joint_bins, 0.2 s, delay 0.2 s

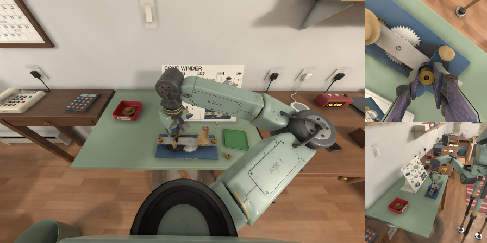R joints 62 96 -70 136 -71 99 -139, 539 39 108, 0 0 -100, -58 81 0, 22. Torso joints 576. Base. Head 1 49. Camera 234 1 543, 66 1 -75, 1 -100 0

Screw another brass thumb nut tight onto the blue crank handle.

132 141 123 128 133 116 201 35 128 128 128 128 128 128
